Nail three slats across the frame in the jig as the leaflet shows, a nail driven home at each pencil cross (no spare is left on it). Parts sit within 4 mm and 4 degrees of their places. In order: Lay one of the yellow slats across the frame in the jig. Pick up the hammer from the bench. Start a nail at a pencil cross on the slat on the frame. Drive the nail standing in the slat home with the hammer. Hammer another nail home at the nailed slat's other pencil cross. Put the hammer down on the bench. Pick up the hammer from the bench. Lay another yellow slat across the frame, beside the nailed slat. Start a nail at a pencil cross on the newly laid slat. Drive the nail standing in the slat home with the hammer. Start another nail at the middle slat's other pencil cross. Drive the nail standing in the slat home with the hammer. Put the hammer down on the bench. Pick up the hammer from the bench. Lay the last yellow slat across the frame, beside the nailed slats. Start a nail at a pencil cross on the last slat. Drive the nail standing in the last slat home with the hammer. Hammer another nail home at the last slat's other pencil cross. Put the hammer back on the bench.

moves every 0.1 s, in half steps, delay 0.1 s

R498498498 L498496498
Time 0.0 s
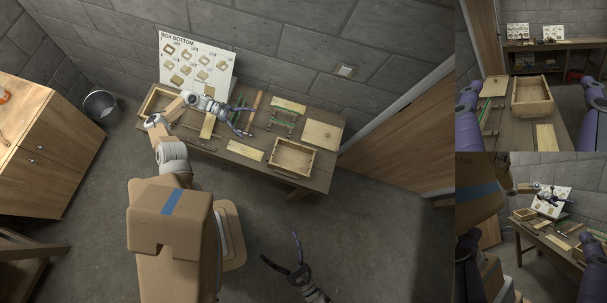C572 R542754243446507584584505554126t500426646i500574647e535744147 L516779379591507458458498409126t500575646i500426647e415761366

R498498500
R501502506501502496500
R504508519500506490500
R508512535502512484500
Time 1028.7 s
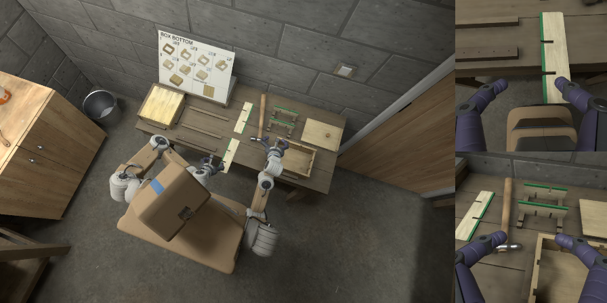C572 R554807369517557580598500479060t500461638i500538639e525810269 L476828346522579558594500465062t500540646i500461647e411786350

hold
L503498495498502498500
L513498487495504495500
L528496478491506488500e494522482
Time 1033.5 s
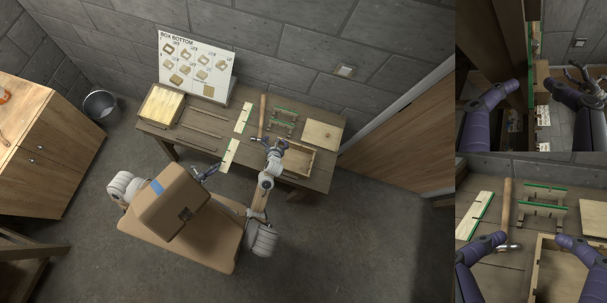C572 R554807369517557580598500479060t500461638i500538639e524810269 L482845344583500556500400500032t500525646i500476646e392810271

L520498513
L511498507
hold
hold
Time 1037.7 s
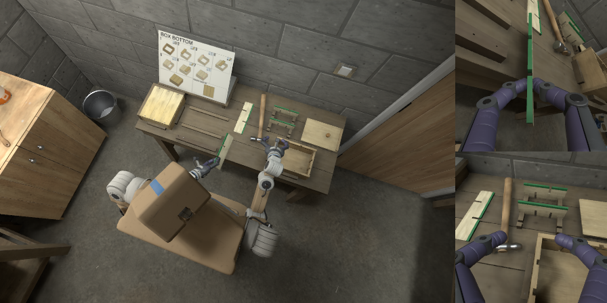C572 R554807369517557580598500479060t500461638i500538639e524810269 L479836351564543564570433474000t500507645i500491646e392808268

L499490531513500534500e549506517
L499492520509500523500e530506519
hold
hold
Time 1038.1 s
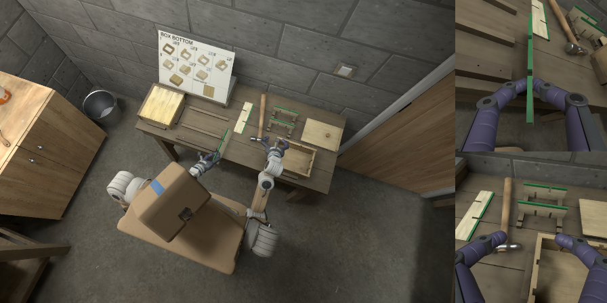C572 R554807369517557580598500479060t500461638i500538639e525810269 L479835358554550567582453469000t500507645i500491646e400809271

hold
L512494538502500509500e519514550
L526492576506500518500e535522598
L530492593508500520500e544514611
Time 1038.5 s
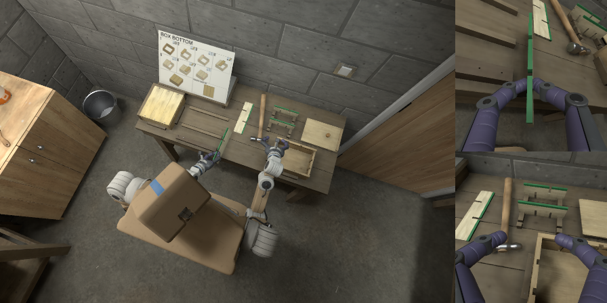C572 R554807369517557580598500479060t500461638i500538639e525810269 L480835361553551568584455469000t500507645i500491646e402811275

L528492591508500520500e543502606
L531492589509500523500e544494611
L533492588509500525500e542484614
L533494581507500522500e537474605
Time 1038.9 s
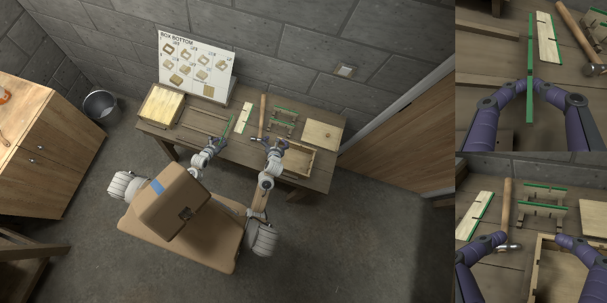C572 R554807369517557580598500479060t500461638i500538639e525810269 L487834382544555571590472467000t500507645i500491646e411812299

L529494579507500522500e532466602
L523496563507500516500e521470579
L517496551504500509500e517472559
L515496542502502509500e516474545
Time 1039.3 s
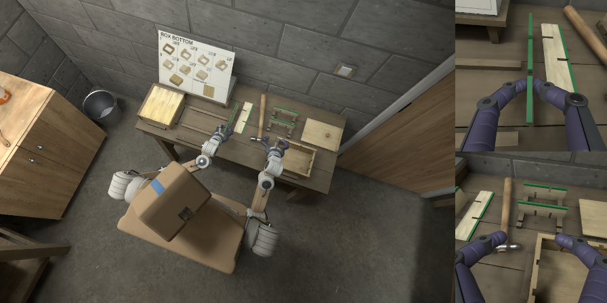C572 R554807369517557580598500479060t500461638i500538639e525810269 L493834399535557575593488466000t500507645i500491646e418806320

L517496543502502509500e524472536
L517496541503500507500e528472529
L517496543503500507500e528468531
L515496540505500507500e527464533
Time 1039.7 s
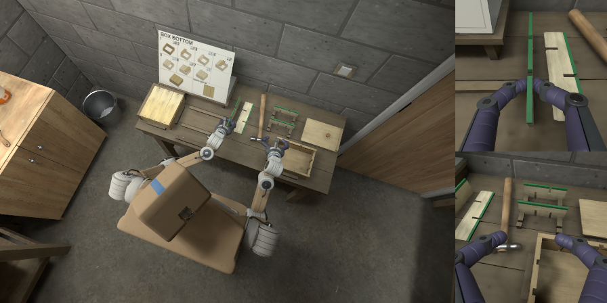C572 R554807369517557580598500479060t500461638i500538639e525810269 L497834409531558576594495466000t500507645i500491646e423800328

L514496538505500507500e530464529
L509496523
hold
L496494499500502500500
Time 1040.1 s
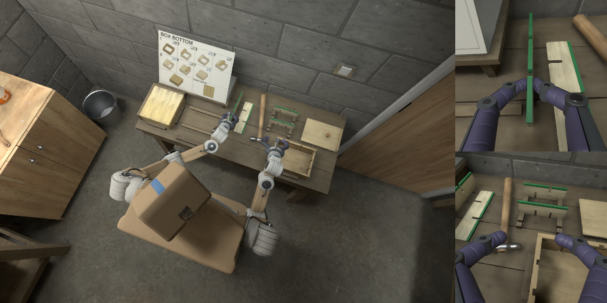C572 R554807369517557580598500479060t500461638i500538639e525810269 L500834417528557577594500466000t500507645i500491646e429793334

hold
hold
L497500495500496500500
L495500493500492500500
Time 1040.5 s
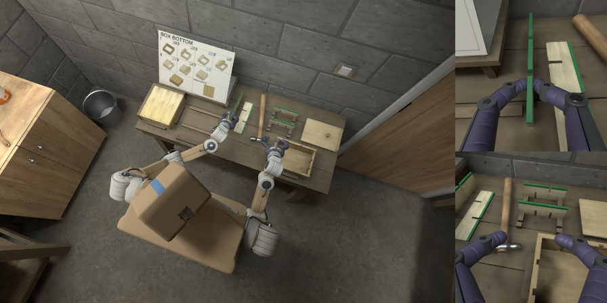C572 R554807369517557580598500479060t500461638i500538639e525810269 L500833417529557577594500465000t500507645i500491646e428793334

hold
hold
hold
hold
L498498498
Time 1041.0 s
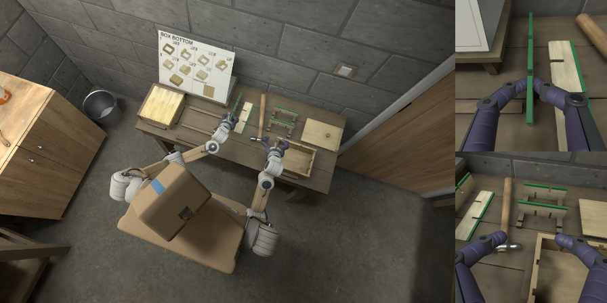C572 R554807369517557580598500479060t500461638i500538639e525810269 L499834416526558578595500468000t500507645i500491646e430793333

L498500498e498496508
Le496494509
L496500499
hold
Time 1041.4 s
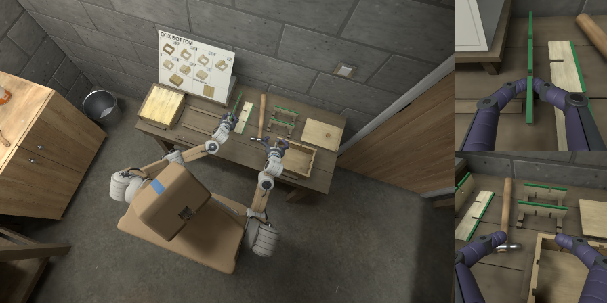C572 R554807369517557580598500479060t500461638i500538639e524810269 L499834416526557578595500468000t500507645i500491646e429793334

L497500497e498498508
hold
L498500498
L498496498
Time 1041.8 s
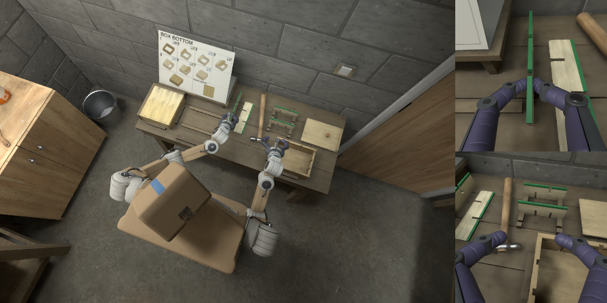C572 R554807369517557580598500479060t500461638i500538639e524810269 L499835416526557578595500468000t500507645i500491646e428792335

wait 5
Lt500482491i500527485
Lt500496498i500507497
Lt500502500i500499500
Lt500503500i500497500
L496498499t500506500i500494500
